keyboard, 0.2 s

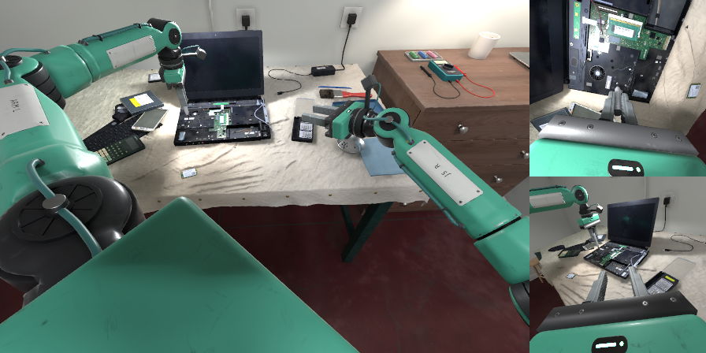R 127 387 554, -72 26 64, 67 0 75, 40. L -277 464 736, 1 100 -1, 14 -1 -99, 12. Camera 575, 0 76 65, 100 0 0

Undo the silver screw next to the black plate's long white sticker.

L> a1 e26 x11
